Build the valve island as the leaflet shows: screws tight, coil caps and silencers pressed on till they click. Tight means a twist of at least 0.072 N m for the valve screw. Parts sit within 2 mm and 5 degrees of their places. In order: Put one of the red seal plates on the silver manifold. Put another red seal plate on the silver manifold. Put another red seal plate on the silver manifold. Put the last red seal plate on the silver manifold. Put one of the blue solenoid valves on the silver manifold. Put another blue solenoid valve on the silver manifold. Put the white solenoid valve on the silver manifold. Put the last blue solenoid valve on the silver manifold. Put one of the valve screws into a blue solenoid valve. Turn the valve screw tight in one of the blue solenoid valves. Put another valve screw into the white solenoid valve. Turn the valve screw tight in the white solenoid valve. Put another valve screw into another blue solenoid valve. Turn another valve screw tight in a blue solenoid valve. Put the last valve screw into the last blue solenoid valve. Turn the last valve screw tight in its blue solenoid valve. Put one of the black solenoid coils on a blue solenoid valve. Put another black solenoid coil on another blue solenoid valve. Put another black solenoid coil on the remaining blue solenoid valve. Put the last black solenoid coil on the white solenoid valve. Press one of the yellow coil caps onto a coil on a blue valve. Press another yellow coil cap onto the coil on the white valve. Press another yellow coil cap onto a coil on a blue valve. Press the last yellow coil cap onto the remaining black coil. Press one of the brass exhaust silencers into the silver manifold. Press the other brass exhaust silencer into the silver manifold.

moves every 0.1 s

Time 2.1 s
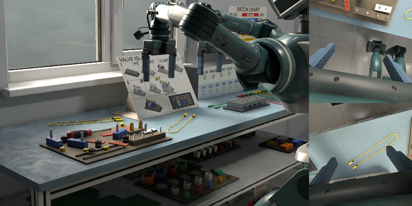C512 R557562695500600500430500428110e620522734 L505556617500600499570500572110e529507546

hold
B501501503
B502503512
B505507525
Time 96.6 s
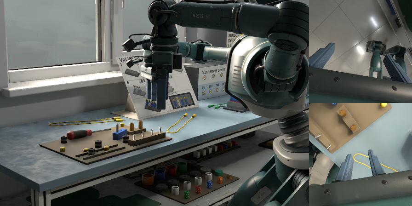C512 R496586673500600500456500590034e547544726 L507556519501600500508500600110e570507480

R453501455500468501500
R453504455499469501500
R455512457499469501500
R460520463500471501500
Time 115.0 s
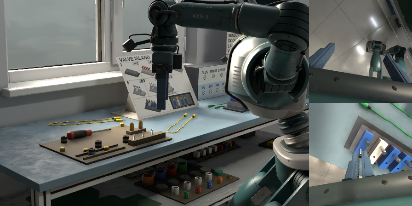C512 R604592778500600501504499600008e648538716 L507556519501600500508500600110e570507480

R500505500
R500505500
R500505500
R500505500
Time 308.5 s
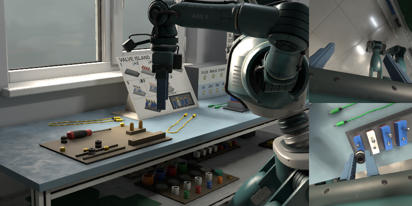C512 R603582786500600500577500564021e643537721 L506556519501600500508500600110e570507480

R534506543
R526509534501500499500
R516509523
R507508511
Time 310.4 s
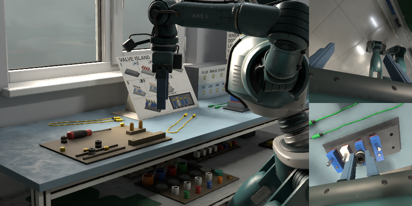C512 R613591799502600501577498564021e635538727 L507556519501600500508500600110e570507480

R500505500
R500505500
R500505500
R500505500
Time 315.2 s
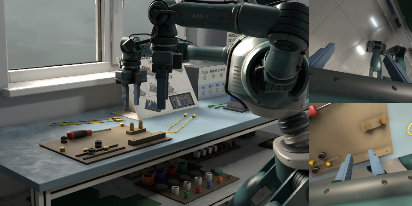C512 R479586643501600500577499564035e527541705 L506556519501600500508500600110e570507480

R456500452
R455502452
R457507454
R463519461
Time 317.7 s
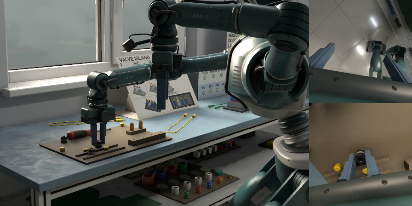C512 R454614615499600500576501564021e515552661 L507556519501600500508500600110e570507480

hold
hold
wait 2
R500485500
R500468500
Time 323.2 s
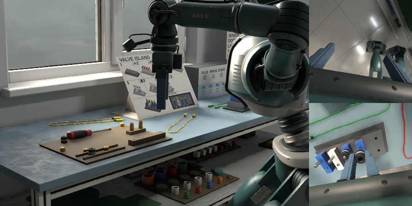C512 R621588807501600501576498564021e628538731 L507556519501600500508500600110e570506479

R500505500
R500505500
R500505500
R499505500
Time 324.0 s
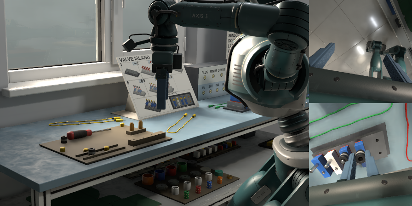C512 R621593807501600501576498564021e628540731 L507556519501600500508500600110e570506479

R500505500
R500505500
R500505500
R499505500
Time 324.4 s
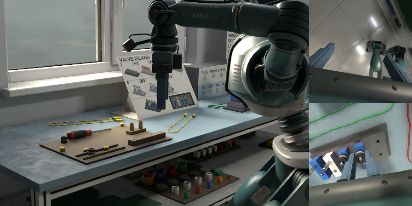C512 R621595807501600501576498564021e628541731 L507556519501600500508500600110e570506479

R499505500
R499505500
hold
hold
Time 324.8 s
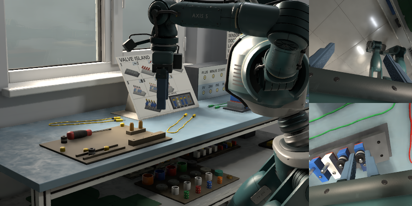C512 R621597807501600501576498564021e628541731 L507556519501600500508500600110e570506479

R500501500500500500511
hold
hold
hold
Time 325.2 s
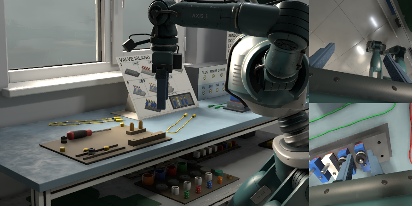C512 R621597807501600501576498564032e627542731 L507556519501600500508500600110e570506479

R500497500
R500485500
R498473497
R485469487500503500500e514491492
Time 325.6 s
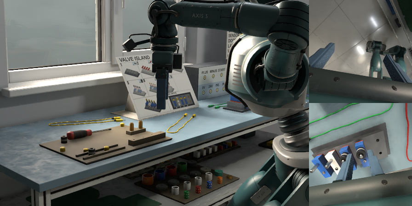C512 R620591806501600501576498564032e628539731 L507556519501600500508500600110e570506479

R471471476500505501500e522495486
R461480467500506501500e523498485
R455490461499507500500e519501486
R452497459499507500500e512504492
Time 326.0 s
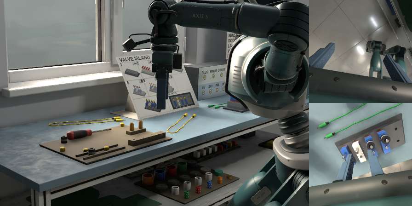C512 R604582793501600502582498557032e638537725 L506556519501600500508500600110e570507480

R451500458499507500500
R450501457499506501500
R450501457499506501500
R450500458499507501500
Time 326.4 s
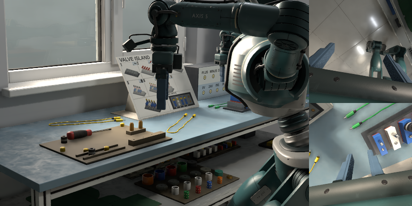C512 R586582776501600502586498550032e639538724 L507557519501600500508500600110e570506479

R450500458498507501500e488503509
R450500458498507500500e482505513
R451500458499507500500
R451500458500506500500
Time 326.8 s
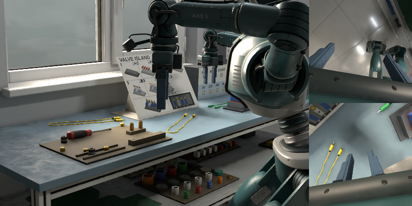C512 R562582755501600501592499539032e632539729 L506556519501600500508500600110e570507480

R450500458499506501500
R450499458499506501500
R451499459500507500500
R452500459500507500500
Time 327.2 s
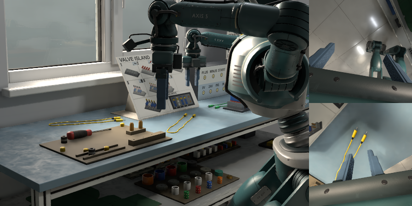C512 R540582736500600501595499530032e615538737 L507556519501600500508500600110e570507480

R452500459499506500503
R452500459499506501500
R452500459500507501500
R451500459500507500500
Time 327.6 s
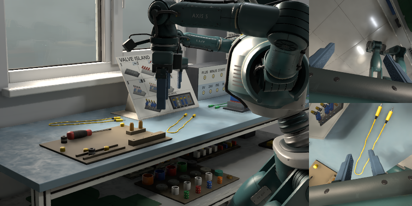C512 R522582720500600500598500522035e590540740 L507556519501600500508500600110e570507480

R451500459500507500500e439501493 Le500500500
R452500458500506501500
R452499459500506501500
R452500459500506500500
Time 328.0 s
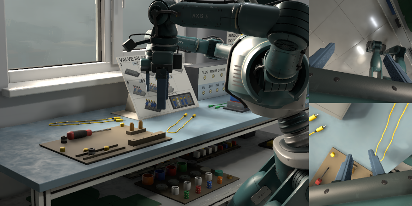C512 R501582701500600500599500512035e563540734 L507556519501600500508500600110e570507480

R452500459500507501500
R452500459500507501500
R452500459500506501500
R452500459500506501500
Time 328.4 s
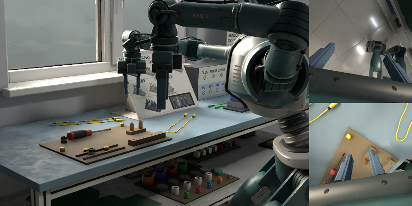C512 R479582682500600500600500502035e539540719 L507556519501600500508500600110e570507480

R451501460500506501500
R451503460500506501500
R453508461500506502500
R463523469500506502500
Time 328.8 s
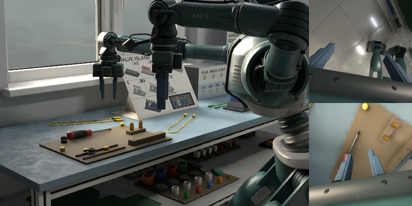C512 R458583663500600500600500492035e522539696 L506556519501600500508500600110e570506480

R473537479500505501500
R485540490499503501500
R495534498500501501500
R499520502
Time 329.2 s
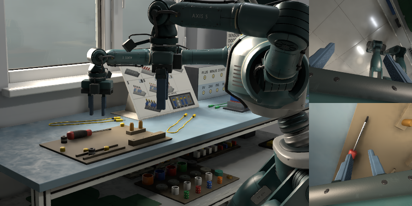C512 R449599655499600500599501486035e518545685 L506556519501600500508500600110e570507480

R500507502
R500501501
hold
hold
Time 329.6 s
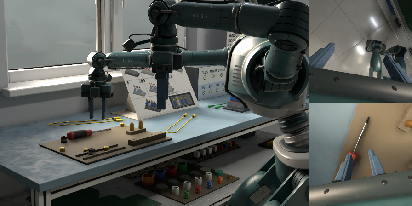C512 R448601655499600500599501486035e518546685 L507556519501600500508500600110e570507480

B503503500
B508510500
B514517500
B518524500
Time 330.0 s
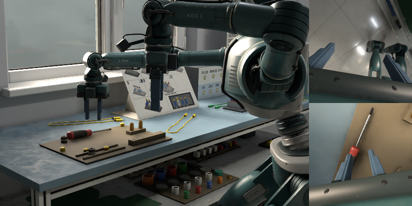C512 R444601650499600500599501486035e514546682 L502556514501600500508500600110e566507476

B522528500
B525531500
B526532500
B524531500
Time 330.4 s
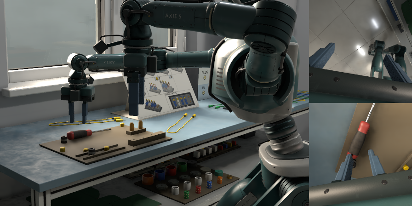C512 R433601639499600500599501486035e503546669 L491556503501600500508500600110e554507463

B522528500
B519523500
B514517500
B508511500
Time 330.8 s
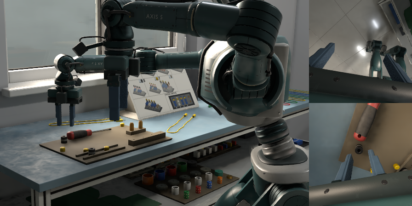C512 R423601628499600500599501486035e493546659 L481557492501600500508500600110e545507453

hold
hold
hold
hold
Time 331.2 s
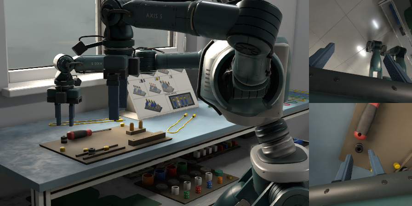C512 R423601628499600500599501486035e493546658 L481556492501600500508500600110e545507452

hold
hold
R500501500
R498509500
R497518500
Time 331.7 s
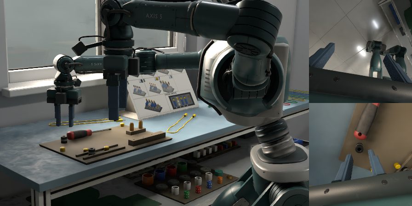C512 R423602628499600500599501486035e493547658 L481556492501600500508500600110e544507452

R497524500500500499500
R498524500
R500520500
R500513500
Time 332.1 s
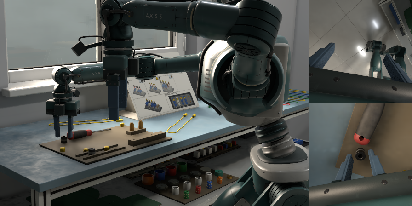C512 R422612628500600500599500486035e492552655 L481556492501600500508500600110e544507452

R500506500
hold
hold
R500500500500500500465
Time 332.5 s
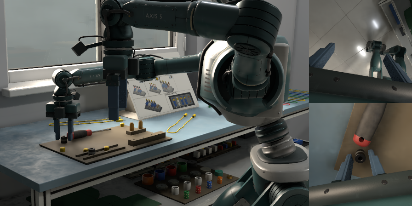C512 R422614628500600500599500486035e492552655 L481556492501600500508500600110e544507452

hold
R500500500
hold
hold
hold
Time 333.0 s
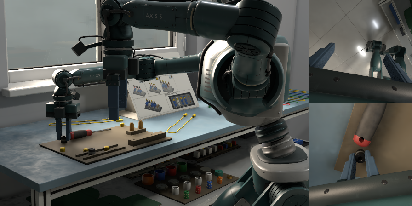C512 R422614628500600500599500486021e492552654 L481556492501600500508500600110e544507452

R500485500
R500469500
R500454500
R502444500
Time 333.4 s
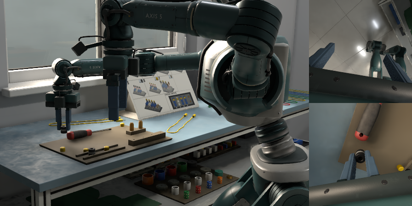C512 R422605628500600500599500486021e492546656 L481556492501600500508500600110e544507452

R509444507
R519451515
R532468527
R543485536
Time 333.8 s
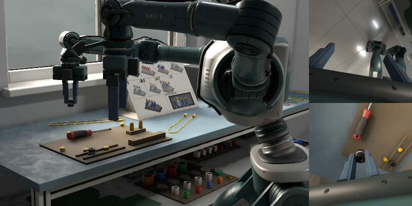C512 R430581635499600501599501486021e497538669 L481556492501600500508500600110e544507452

R548496541
R549500541
R549501541500500498500
R549501541
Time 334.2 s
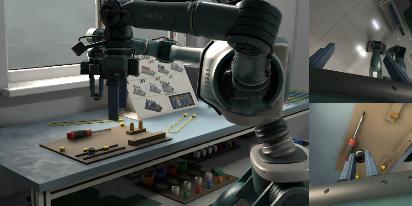C512 R451579653499600501599501486021e514540692 L481556492501600500508500600110e544507452

R549501542
R549501541
R550502541
R549501542
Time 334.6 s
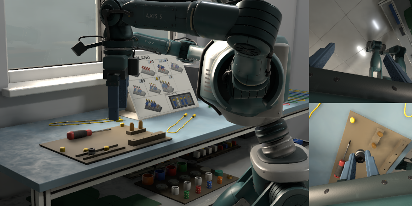C512 R473579672499600501599501486021e537541707 L481556492501600500508500600110e544507452

R549501541
R549501541
R549501542
R549501541
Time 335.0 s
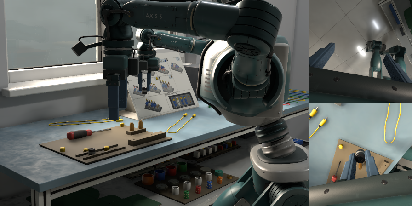C512 R494579690500600501599500486021e564540713 L481556492501600500508500600110e544507452

R549501541
R548500541e556498492
R549500541
R549500540
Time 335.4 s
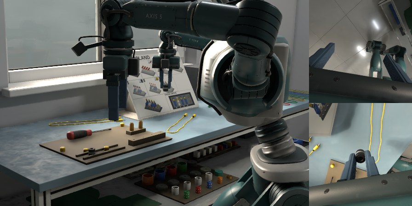C512 R515579709500600501599500486021e590538709 L481556492501600500508500600110e544507452

R549500541
R548500541500500500500e536501483
R548501540e531502483
R548501541e526499484
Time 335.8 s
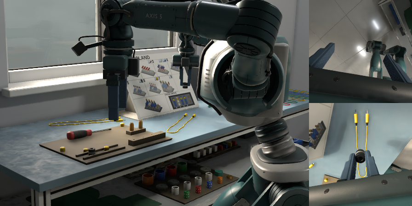C512 R537579727500600501599500486021e607538702 L481556492501600500508500600110e544507452

R548500541e520491486
R549500541e517488487
R548500540e511492491
R548500541e506497495
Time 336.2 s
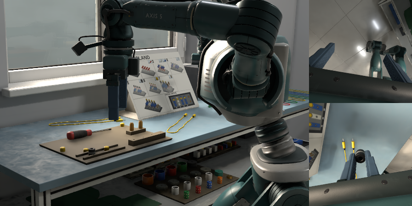C512 R556579744501600500599500486021e614534696 L481556492501600500508500600110e544507452

R548501541e503500497
R547504540e498499501
R541508535e495501503
R532511528e493504505
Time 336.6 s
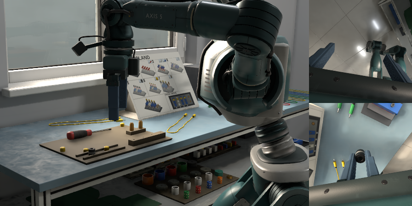C512 R577581762500600500599500486021e614535697 L481556492501600500508500600110e544507452

R519512517
R508511509
R502506503
R500501501501500500500
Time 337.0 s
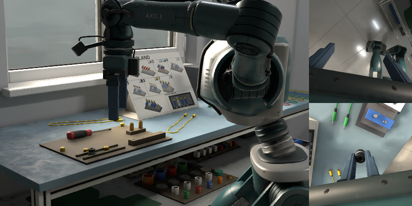C512 R584585768501600501599499486021e612536698 L481556492501600500508500600110e544506452

R499500500
hold
hold
hold
B498497500
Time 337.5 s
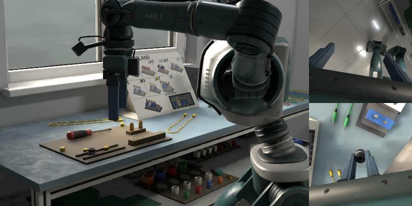C512 R584585768501600501599499486021e612536698 L481556492501600500508500600110e544506452

B492491500
B485483500
B480477500
B478474500
